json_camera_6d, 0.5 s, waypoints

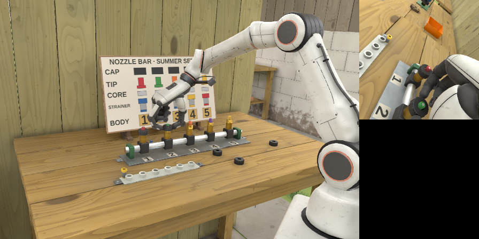R -49 39 1175, -8 95 30, -91 5 -42, 21, tips 24 36 154, 24 96 156, 9 62 105, -14 57 94, -30 55 85. Base. Camera 467, 5 -96 -29
{"arm": {"position": [-0.049, 0.039, 1.175], "rotation": [0.413, 0.308, -0.857, -0.907, 0.054, -0.418], "gripper": 0.021, "thumb": [0.024, 0.036, 0.154], "index": [0.024, 0.096, 0.156], "middle": [0.009, 0.062, 0.105], "ring": [-0.014, 0.057, 0.094], "little": [-0.030, 0.055, 0.085]}, "base": [0.000, 0.000, 0.000]}

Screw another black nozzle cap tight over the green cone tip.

{"arm": {"position": [-0.051, 0.040, 1.173], "rotation": [0.893, 0.181, -0.412, -0.444, 0.209, -0.871], "gripper": 0.016, "thumb": [0.024, 0.038, 0.154], "index": [0.024, 0.091, 0.156], "middle": [0.009, 0.062, 0.106], "ring": [-0.014, 0.057, 0.093], "little": [-0.030, 0.056, 0.084]}, "base": [0.000, 0.000, 0.000]}
